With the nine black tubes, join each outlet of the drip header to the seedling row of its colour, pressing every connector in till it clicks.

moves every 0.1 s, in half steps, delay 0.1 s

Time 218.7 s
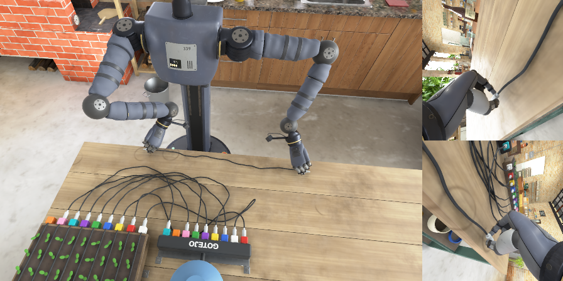C553 R428740422443582504491498400003t515534624i516558626m507545564r490542557l478541551e394663414 L604740394557581489515502599003t514466624i516440625m506456564r490457557l478459552e609638463

R508466473516482492500m500499503l501499502 L478454478505526503500i500503499m500500503
R504466474521476490500 L470454479507534504500m500500502
R502466474523474489500 L462456477507538504500t500498500
R497468470523472489500 L453468474508538502500
R491472467525472491500 L446478475508538502500r500501501
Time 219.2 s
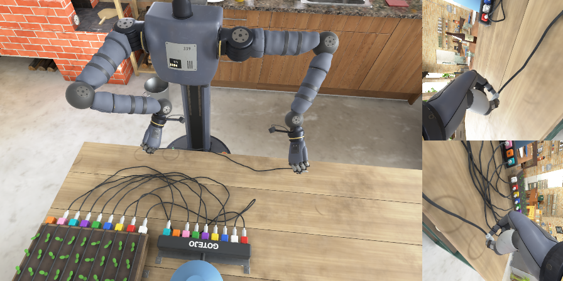C553 R429732415448585508509515402002t515534624i516559626m507543567r490542560l479540554e386649413 L596728388551584480541497591003t515466624i516440625m506456567r490458560l479460554e610633472

R483478465525472491500 L438488477508538502500
R475482465522472493500e430462535 L433496478506538501500
R466488469522470493500e429474541 L429500479504540501500
R462494470522468495500e434480546 L427500479504540501500e500504482
R458496468519468496500e440488545 L423500476502538500500e498506483
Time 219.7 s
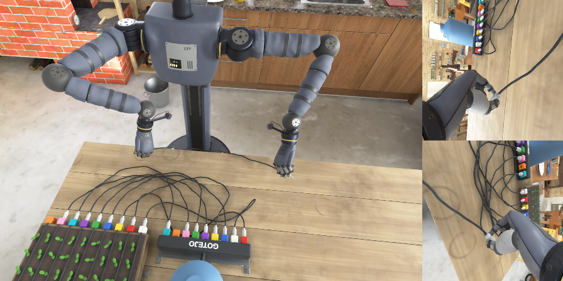C553 R422727405450586513539535415002t515534624i516559626m507543567r490542560l479540554e366635423 L576726381540586467573492568003t515466624i516440625m506456567r490459561l479460554e610634466

R454500469517468498500e449488543 L420500473502538500500e496520458
R450500468515466497500t501507498i500493498e453494544 L414500472500538500500e493522451
R448500467515464499500t501508498e460496540 L410500471500540500500e490526448
R444502466510464500500t501509497i501492498m500501499r500500499l500500499e467498537 L404500469498540501500
R443500462506464501500t501509497i501490497m500501498r500501498l500501499 L401500468497538503500
